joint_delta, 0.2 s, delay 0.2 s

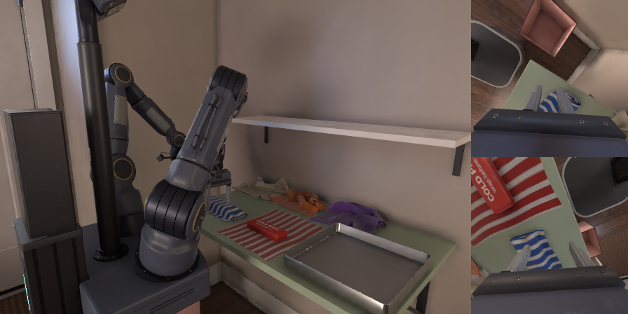R joints -35 46 10 101 -36 48 0, 387 74 77, 10 1 -99, -93 35 -9, 79. L joints 13 15 1 123 -32 36 -49, 374 293 75, 11 0 -99, 87 48 9, 30. Torso joints 459. Base. Camera -248 -771 489, 64 74 -22, 76 -65 -1

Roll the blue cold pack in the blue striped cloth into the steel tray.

R530551549383524594359511 L517491517461531581404503 B500500500
